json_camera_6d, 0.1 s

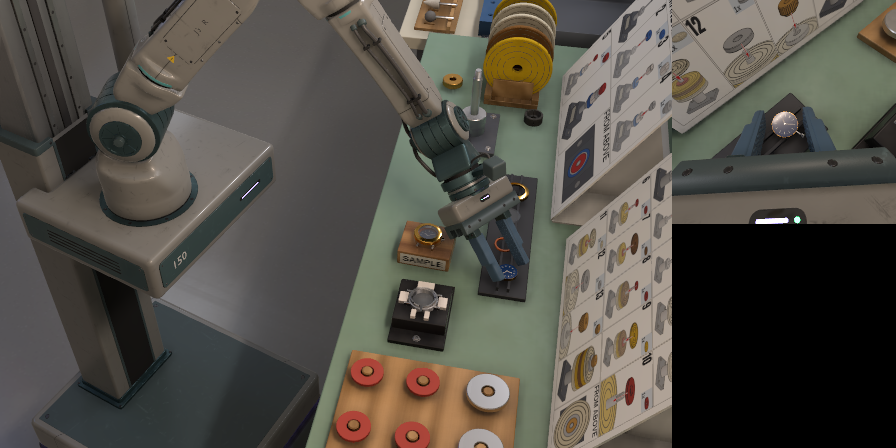R 254 60 1251, 46 89 6, -78 44 -44, 42. Camera 1823, -2 -73 -69
{"arm": {"position": [0.254, 0.060, 1.251], "rotation": [0.419, -0.158, -0.894, -0.782, 0.438, -0.444], "gripper": 0.042}}

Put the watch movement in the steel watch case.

{"arm": {"position": [0.254, 0.060, 1.250], "rotation": [0.418, -0.155, -0.895, -0.782, 0.440, -0.441], "gripper": 0.042}}
